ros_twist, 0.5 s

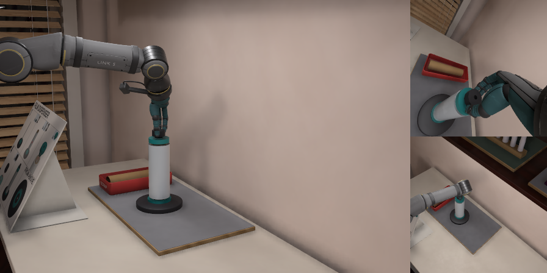R 656 -19 986, 0 0 -100, 61 79 0, 32, tips 13 17 105, 18 61 106, 4 61 105. Base. Camera 148 -1105 1241, 50 84 -22, 86 -51 1

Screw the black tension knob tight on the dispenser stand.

twist: {linear: {x: 0.000, y: 0.001, z: -0.001}, angular: {x: -0.01, y: 0.01, z: 0.00}}
gripper: {position: 0.014}
thumb: {thumb_x: 0.003, thumb_y: 0.027, thumb_z: -0.011}
index: {index_x: -0.001, index_y: -0.018, index_z: -0.008}
middle: {middle_x: -0.001, middle_y: -0.003, middle_z: -0.003}
cmd_vel: {linear: {x: 0.000, y: 0.000}, angular: {z: 0.000}}
